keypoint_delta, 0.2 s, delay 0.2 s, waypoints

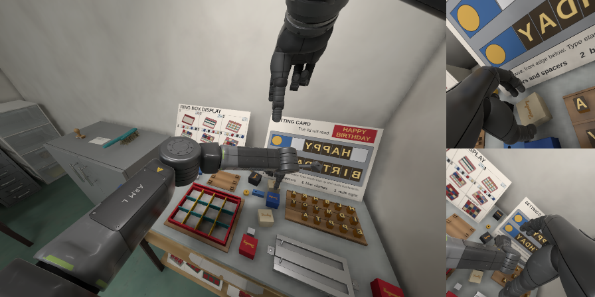R 108 105 303, 0 100 0, 25 0 97, 96, tips 15 -12 123, 24 105 124, 6 106 125, -10 40 66, -21 39 59. L 213 486 444, 0 100 0, -17 0 -99, 56, tips 15 -11 124, 24 -82 125, 6 -83 125, -10 -40 66, -21 -39 60. Base. Head 15 31. Camera 544, -1 58 82, 100 2 0

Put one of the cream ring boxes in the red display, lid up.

R500500500501501501501501500t500500500i499500500m500500500r500499501l500500500 L500517499500501497500499507t500500500i500500500m500500500r500500500l500500499 E497500
